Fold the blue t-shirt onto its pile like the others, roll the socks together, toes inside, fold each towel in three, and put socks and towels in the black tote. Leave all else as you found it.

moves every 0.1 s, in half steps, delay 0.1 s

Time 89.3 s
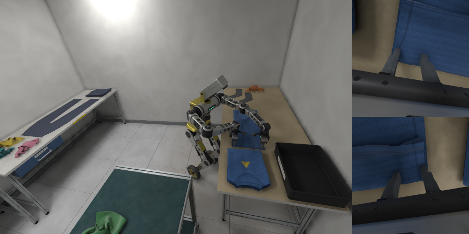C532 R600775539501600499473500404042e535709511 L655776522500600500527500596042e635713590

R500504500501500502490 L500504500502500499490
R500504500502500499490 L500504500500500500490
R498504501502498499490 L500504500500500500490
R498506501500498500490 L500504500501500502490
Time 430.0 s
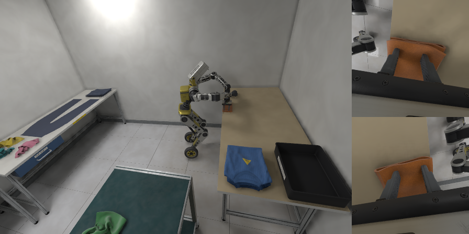C532 R621774687499600500404499527045e578698634 L635774739499600500596501473045e606699801

R471504509 L473504508
R471504507 L473504508
R475504506 L476504510
R482504503 L485504505
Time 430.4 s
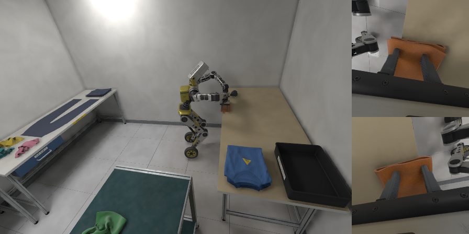C532 R615774689499600500404499527045e576697632 L630774740499600500596501473045e606697804

L494504502
hold
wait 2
R500494500 L498492501
R500484500 L498482501
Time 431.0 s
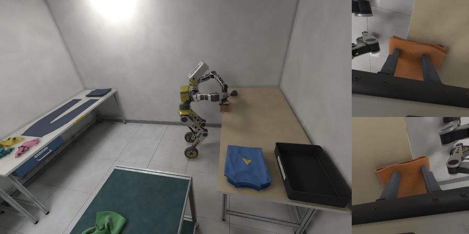C532 R613774689499600501404499527045e576697632 L628774741499600500596501473045e605697805

R500478500 L500474500
R500476500 L502472499
R500476500 L502472499
R500478500e497484503 L500474500
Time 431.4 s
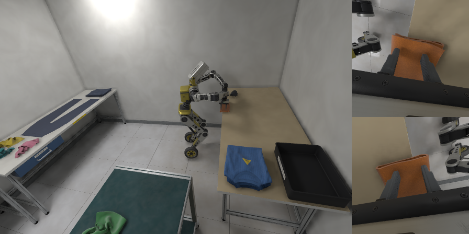C532 R613770689498600501404498527045e575696632 L628769741498600501596502473045e605694805

R500478500 L501474502
R500478500 L502476499
R500486500 L502486499
hold
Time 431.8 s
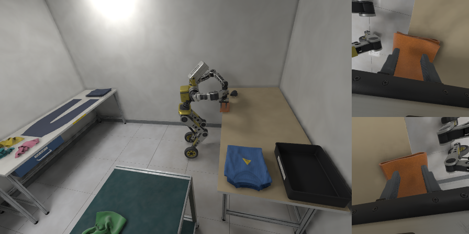C532 R613765689498600501404498527045e574693632 L628764741498600500596502473045e604692806

hold
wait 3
R502502499
L502500499
hold
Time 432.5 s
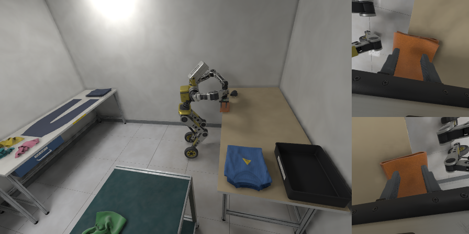C532 R613765689498600501404498527045e574693632 L628763741498600500596502473045e604691806

hold
hold
R497496511496500489525 L516490518500502500540
R494492523494500479500 L535480538499506498540
R492488528492500475500 L544476547499506498540
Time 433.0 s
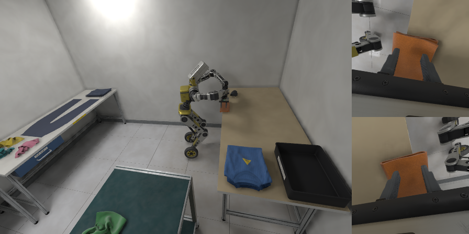C532 R613764690501600500404501527053e574692632 L630763742498600501596502472057e604691807

R494488527494500473500 L545478545499506498523
R496490526494500473500 L545478543499506498500
R494490527492500475500 L543476545499506498500
R494488527492500475500 L543476545499506498500
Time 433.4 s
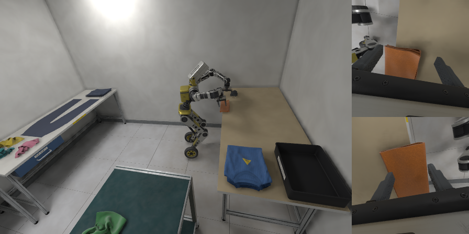C532 R612762696521598494406522527070e575689635 L639757752500600500595500468108e603691813

R494488527492500475500 L543478543499506498500
R494488527492500475500e519476536 L543478543501506498500
R494488527492500475500e522474544 L543480545501508498500
R496500526492500475500e528482550 L543490545499508498500
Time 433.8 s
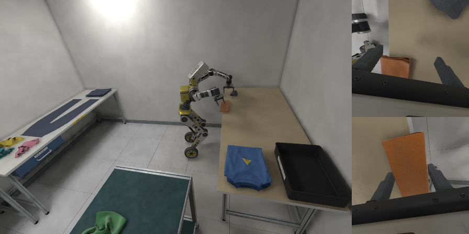C532 R610759702539591489412540525070e578684641 L648752761501600500593499463108e602691817

R498514528492500475500 L543504543499506498500
R499522530492500475500 L542512542499506498500
R499522530493500477500 L542510542501508498500
R499520530493500477500 L543510543501508498500
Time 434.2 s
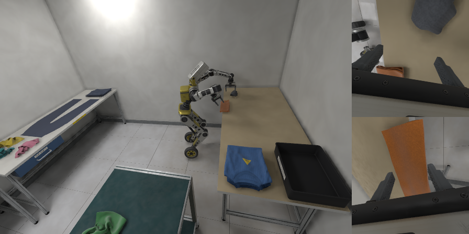C532 R610761708555582484421558522070e586682653 L658752771502600499591498458108e602693818

R496520528493500477500 L543510543499508498500
R497520530492500475500 L543508543499506496500
R497520530494500475500 L543508543501506496500
R497520530495500476500 L542510542501508498500
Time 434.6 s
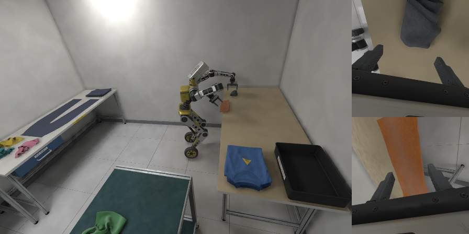C532 R609766714569570480433572519070e594686671 L667754781503600499588496453108e603697818

R498518528494500479500 L539510538499508498500
R499510517496500487500 L526506523
R500502506498500494500 L509502510
R499500498
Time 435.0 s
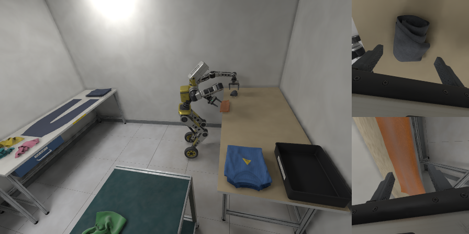C532 R609769720578558478444581516070e598693686 L674756789505600498586495449108e604700815

L500498500
hold
hold
hold
hold
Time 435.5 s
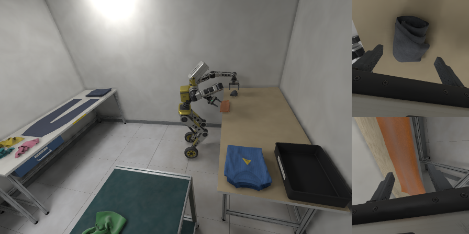C532 R608769720579558478445582516070e598693686 L674756788505600498586495449108e604700815

hold
R506504498 L501510496
R511508496 L500522494
R513512496 L500528494
R514512498 L498528494
R514510498 L500528492
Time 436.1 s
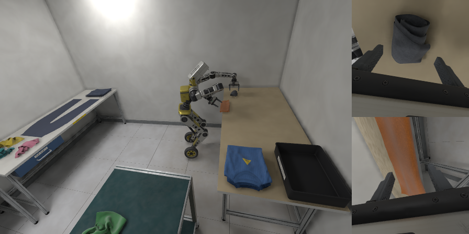C532 R610771719579557478445582516070e598693685 L674759787505600498586495449108e605702815

R513510496 L500526494
R513508496 L501524496
R511508496 L499524498
R510508497 L500524500
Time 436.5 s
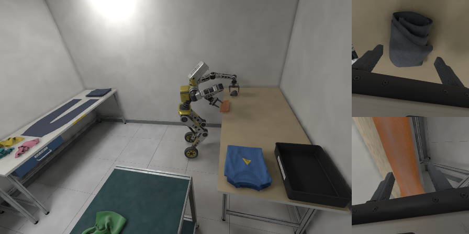C532 R613773719579558478445582516070e598694684 L674765786505600498586495449108e605705814

R510508497 L500524500
R510506497 L500524500
R510506497 L501524498
R510508497 L501524498
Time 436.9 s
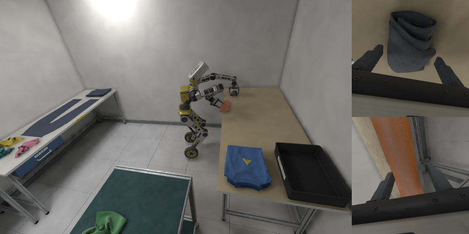C532 R616774718579558478445582516070e599695683 L674770786505600498586495449108e605707814

R510508497 L499522498
L500514500
hold
hold
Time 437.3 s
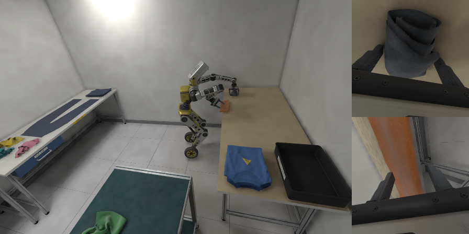C532 R617776717579557477445582516070e599695682 L674775786505600498586495449108e606709814

hold
R504500499500500500493 L500500500500500500493
R506502498
R504502499500500500493 L500500500500500500493
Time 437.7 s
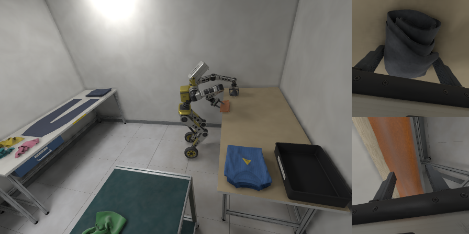C532 R618776717579558478445582516063e599695682 L675775786505600498586495449101e606709814

hold
R500500500500500500493 L500500500500500500493
hold
R500500500500500500493 L500500500500500500493
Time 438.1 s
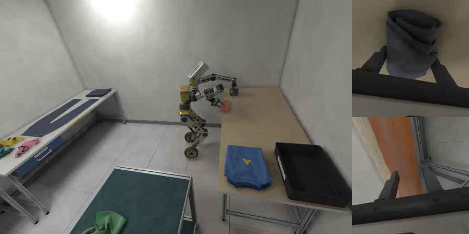C532 R618776717579558478445582516049e599695682 L675775786505600498586495449087e606709814

hold
R500500500500500500493 L500500500500500500493
hold
R500500500500500500493 L500500500500500500493
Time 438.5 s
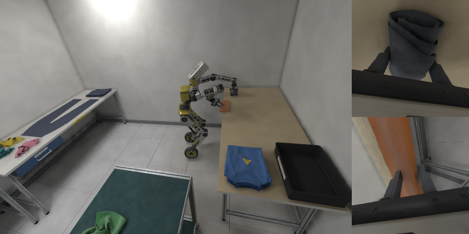C532 R618776717579558478445582516035e599695682 L674775786505600498586495449073e606709814

hold
R500500500500500500493 L500500500500500500493
hold
R500500500500500500493 L500500500500500500493
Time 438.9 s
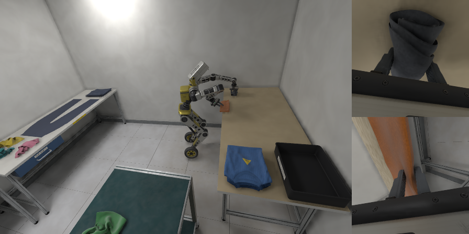C532 R618776717579557478445582516021e599695682 L674775786505600498586495449059e606709814

hold
R500500500500500500494 L500500500500500500493
hold
R500502500501500502496 L500500500500500500493
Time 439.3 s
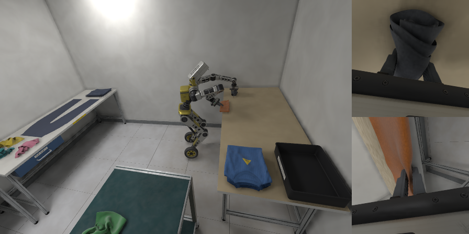C532 R618775717579557477445582516010e599695682 L674775786505600498586495449045e606709814

hold
L500500500500500500496
hold
R498506501500498500497
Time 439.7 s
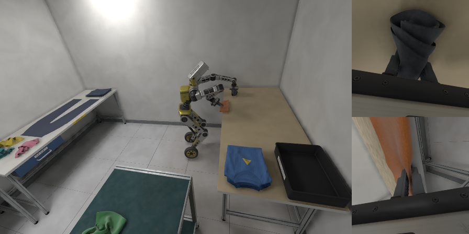C532 R618775717579557477445582516008e599695682 L674774786505600498586495449035e606709814

hold
R498506501501500502500
hold
hold
hold
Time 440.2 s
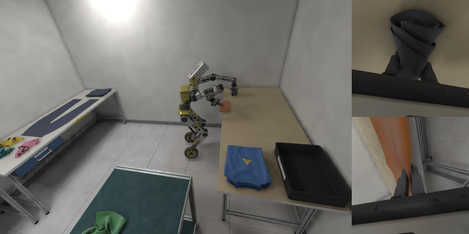C532 R618775717579557478446582516008e599695682 L674774786505600498586495449035e606709814

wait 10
R500498500501500504500e497488497 L500494500
R502490499502500506500 L500488500
R502486499502500506497 L500484500
R504484499 L500486500
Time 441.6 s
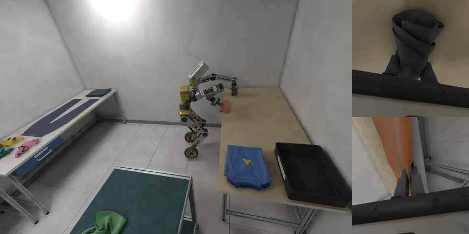C532 R618774717578558478444581516008e598693682 L674773786505600498586495449035e606709814

R504482499501500504500 L500486500
R504482499 L500484500
R504482499501500504500 L499484498
R504482499 L499484498
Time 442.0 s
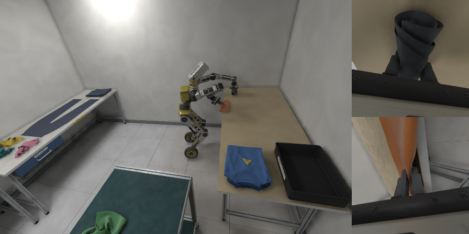C532 R619770717577561478442580517007e597690678 L674770786505600498586495449035e605707814

R505478496502500506500 L498482499
R508472493503500510500 L495480497
R510470491503500510500 L495478497
R510470493503500510500 L496478495
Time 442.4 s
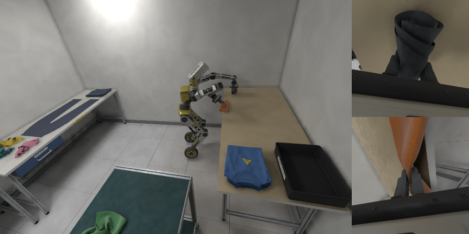C532 R621765716573565479438576518007e594685673 L674766785505600498586495449035e605705815

R510472493501500510500 L496478495
R510470493504500511500 L496480495
R510470491504500511500 L495480497
R508470491503500510500e479478471 L495478497
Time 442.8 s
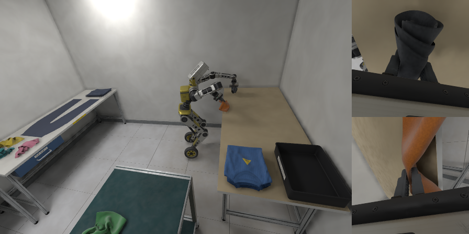C532 R623758714568571481432570520007e590681665 L673761784505600498586495449035e605703815

R508470493503500510500e478478475 L495478497
R510472493504500511500 L497478497
R510472493504500511500 L497480497
R510470491503500510500 L496478495
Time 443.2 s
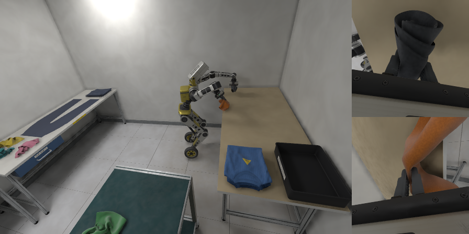C532 R625752713562576482427565521007e585677659 L672756784505600498586495449035e604700816

R508470493503500510500 L495480497e499480496
R508472493503500510500 L495480497e498482499
R505482496502500508500 L497486497
hold
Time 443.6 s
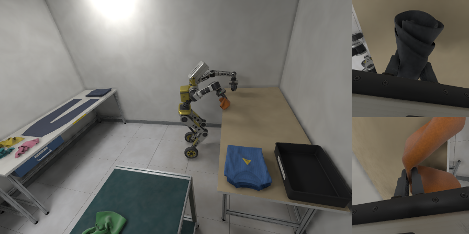C532 R627746711557581484423559522007e582675655 L671752783505600498586495449035e603697815

R500500500
hold
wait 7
R503482491500498500500 L488486502500498500500
R507466481500496500500 L475472501500496500500
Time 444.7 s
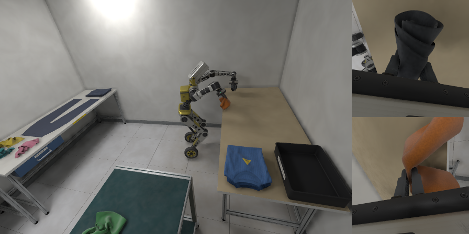C532 R627746711556581484422559522007e582675654 L671752783505600498586495449035e603697815

R508458477499496498500 L471462501500496500500
R508458479 L470464499500496500500
R510458478500496500500 L471466501500494500500
R510458478500496500500 L471464501
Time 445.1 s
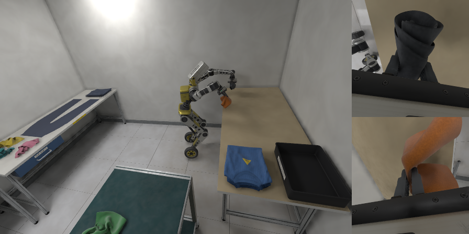C532 R628738707558580485422559520007e577673648 L665745783505600499587495452035e601692820

R508460479499496498500 L470464499501496502500
R509460481499496498500e473490481 L470466499501496502500
R508458479500496500500 L471466501498494501500
R508458479500496500500 L471466501
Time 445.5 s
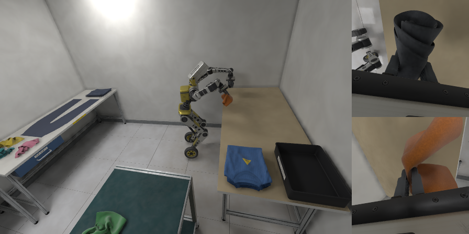C532 R630729702559580487422560518007e571672643 L659738783505600499589495455035e597688824

R508460479499496498500 L471464501500496500500
R510460478498496499500 L470466499501496502500
R508458479498496499500 L471466501501494502500
R509460481500496500500 L473468500
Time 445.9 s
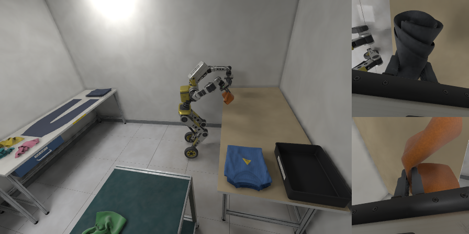C532 R632720697560579489422561515007e567671639 L653730782505600499590495458035e594684828

R505476488500496500500 L483480499500498500500
L494492500
hold
hold
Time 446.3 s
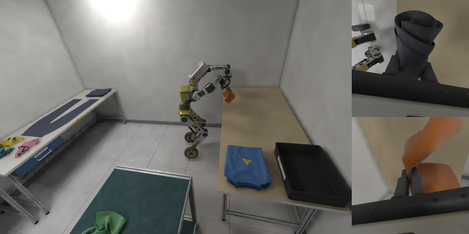C532 R633715695560579490422561513007e565672637 L649726782505600499591495460035e592682829

hold
hold
R500500500
hold
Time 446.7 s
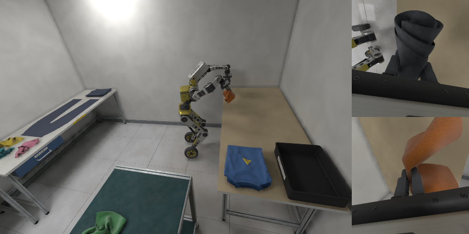C532 R633715695561579490422561513007e565671638 L649726783505600499591495460035e592682830

hold
hold
hold
hold
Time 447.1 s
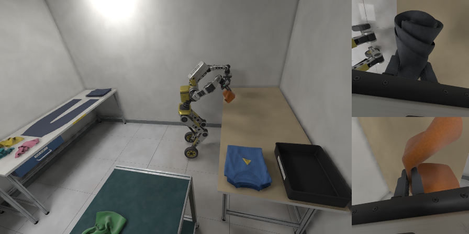C532 R633715695561579490422561513007e565671638 L649726783505600499591495460035e592682830

hold
hold
hold
hold
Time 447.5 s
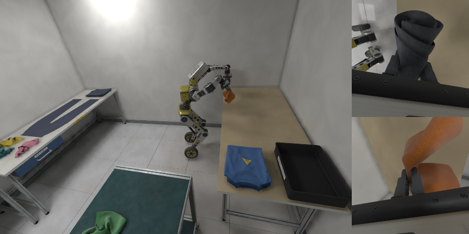C532 R633715695561579490422561513007e565671638 L649726783505600499591495460035e592682830

hold
hold
hold
hold
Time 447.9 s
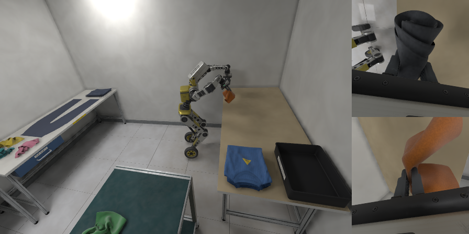C532 R633715695561579490422561513007e565671637 L649726783505600499591495460035e592682830

hold
hold
hold
hold
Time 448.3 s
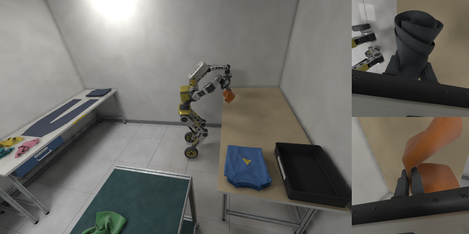C532 R633715695561579490422561513007e565671637 L649726783505600499591495460035e592682830

hold
hold
hold
hold
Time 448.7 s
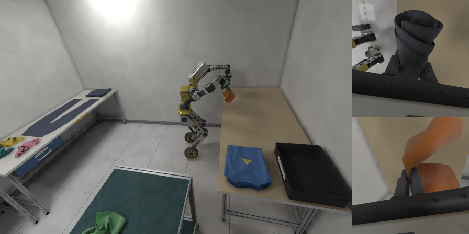C532 R633715695561579490422561513007e565671637 L649726783505600499591495460035e592682830

R500492500
R500484500
hold
R500496500
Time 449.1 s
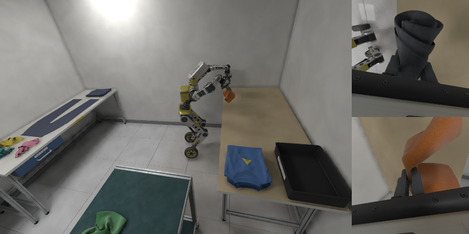C532 R633713695561579490422561513007e564671638 L649726783505600499591495460035e592682830

hold
hold
hold
hold
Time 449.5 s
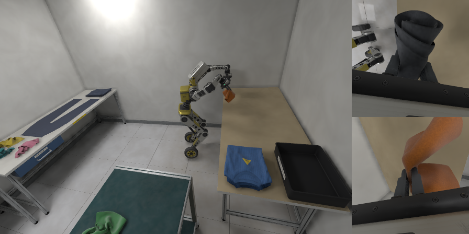C532 R633713695561579490422561513007e564671638 L649726783505600499591495460035e592682830

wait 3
B501500498
B501500495
B500500492
B500500490
B500500488
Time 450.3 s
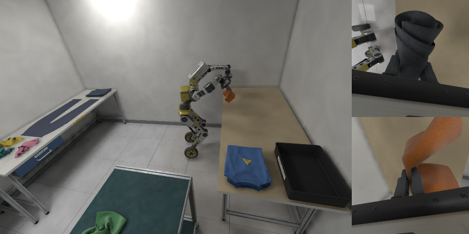C532 R633713693560579489422561514007e563671637 L650726781505600499591495458035e593682829

B500500486
B500500485
B500500484
B500500484
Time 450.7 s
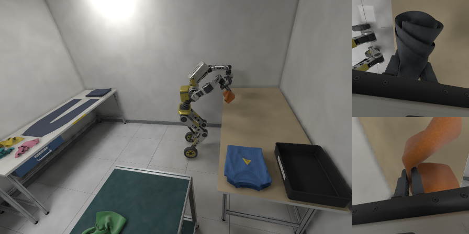C532 R631713689560579486423561517007e559671635 L651726775505600498589495455035e597682825

B500500483
B500500483
B500500484
B500500485
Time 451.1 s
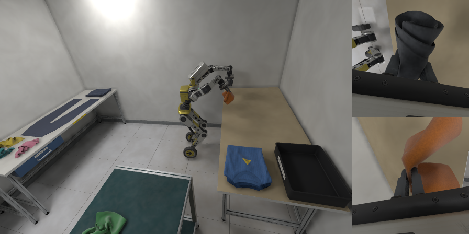C532 R628713683559579483424561521007e553671633 L653726769505600498587495450035e601682821

B500500485
B500500487
B500500489
B500500491
